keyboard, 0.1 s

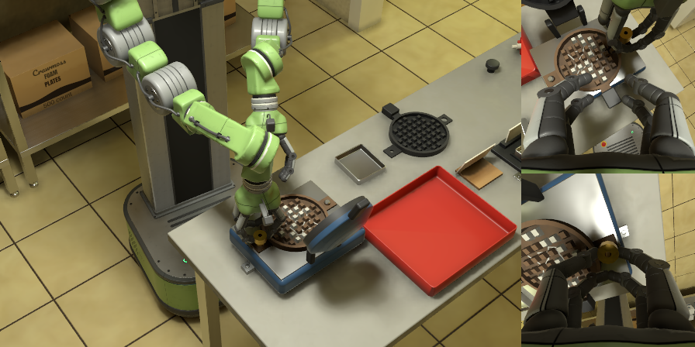R -6 1297 1038, 0 100 0, -95 0 -30, 21, tips 18 -18 146, 18 19 146, -18 5 140, -18 -4 140. L 20 1253 1159, 7 79 -61, -99 -1 -12, 45, tips 18 31 147, 18 -31 147, -18 -30 147, -18 30 147. Base. Camera 1390, 0 73 68, 100 0 0

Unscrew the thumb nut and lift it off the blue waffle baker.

R> a3 s3 q11 x15
